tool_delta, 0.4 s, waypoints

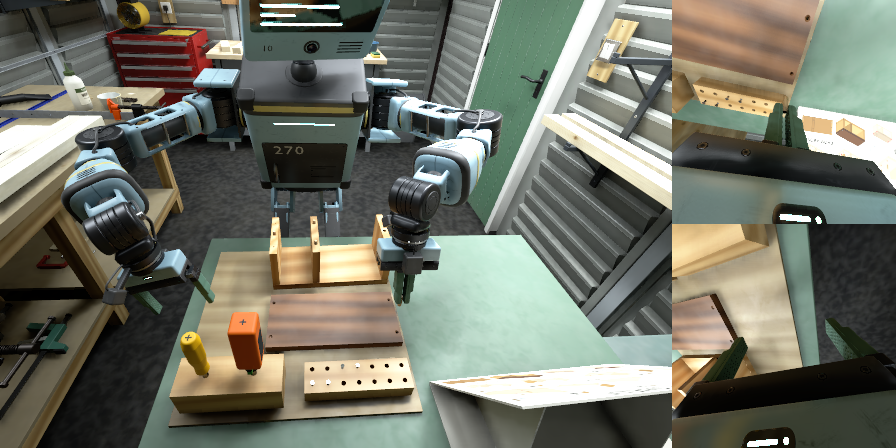R -296 556 415, 27 96 2, -96 27 -7, 110. L 157 513 412, 1 96 -29, 100 0 6, 6. Base. Camera 1461, 3 63 78, 100 -4 0

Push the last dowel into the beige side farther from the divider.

R500500499500500500500 L636504420500501500494 B500500500
